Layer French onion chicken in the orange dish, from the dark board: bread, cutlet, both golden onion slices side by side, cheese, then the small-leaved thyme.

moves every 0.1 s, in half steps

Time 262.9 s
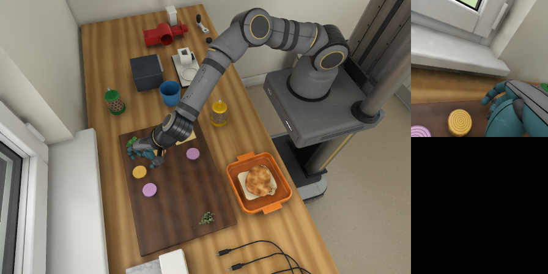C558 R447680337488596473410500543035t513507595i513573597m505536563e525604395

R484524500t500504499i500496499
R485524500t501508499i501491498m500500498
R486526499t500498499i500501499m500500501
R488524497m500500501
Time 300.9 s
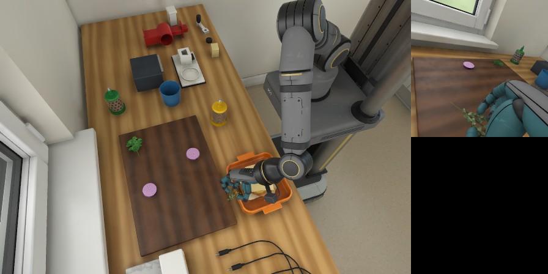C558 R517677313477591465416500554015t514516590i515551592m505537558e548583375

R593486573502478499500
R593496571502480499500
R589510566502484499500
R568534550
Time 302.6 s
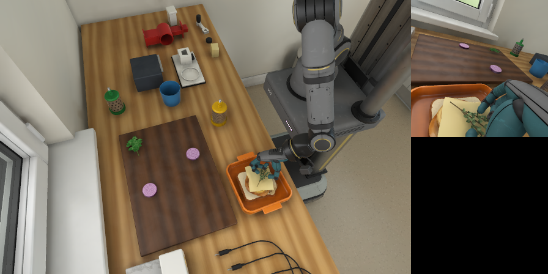C558 R539685330483591463409500542018t514514590i515553592m505537558e555577377

R506424501t499495501i499507500m500500501e546450555
R516404504t499492505i498515500m500500503e570442567
R530392503t500494503m500500504
R542388504t500497500i499509499
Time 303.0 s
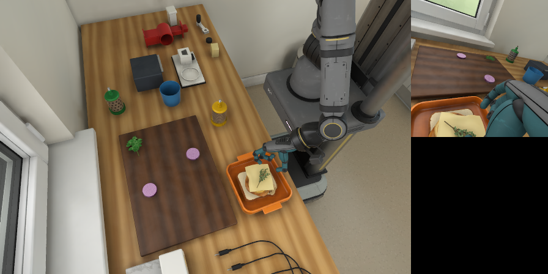C558 R541672330483591463409500542029t513508593i514563592m505537559e566567388

R550396504t500501497m500500502
R552406505t500503497
R548422504
R538436503t500502499
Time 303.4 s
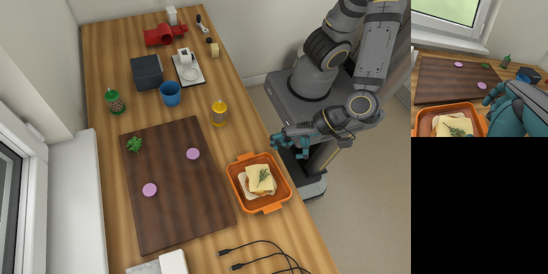C558 R551652331483591463409500542031t513509591i513569591m505537562e593562401

R522460503
R508482502
hold
R498500500500500500500
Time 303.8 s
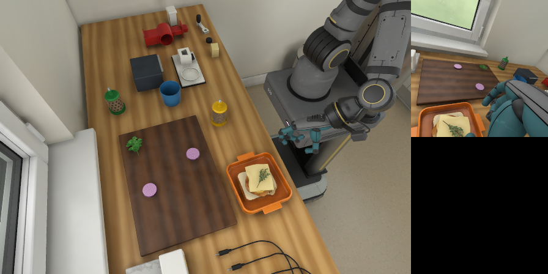C558 R554647331483591463409500542030t513510591i513569591m505537562e599563405

hold
hold
hold
hold
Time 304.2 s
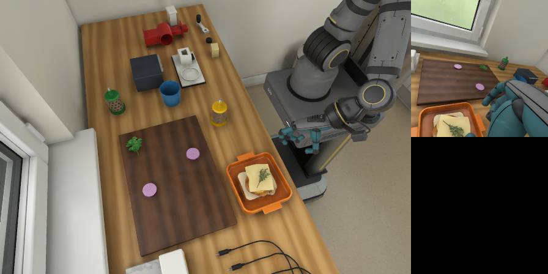C558 R554647331483591463409500542030t513510591i513569591m505537562e599563405

hold
hold
hold
hold
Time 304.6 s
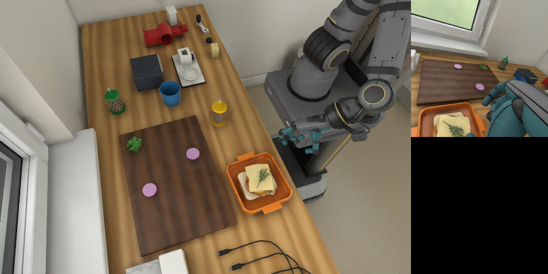C558 R554647331483591463409500542030t513510591i513569591m505537562e599563405

done
